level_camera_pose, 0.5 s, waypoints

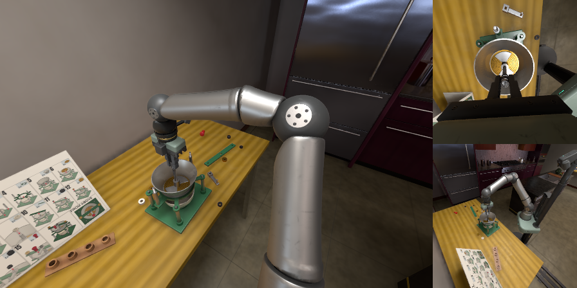R -156 471 477, 0 100 0, 83 0 -55, 17. Base. Camera 702, 0 62 78, 100 0 0
R461618369500600500583500445017 B500500500

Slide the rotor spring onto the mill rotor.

R461628369500600500583501445014
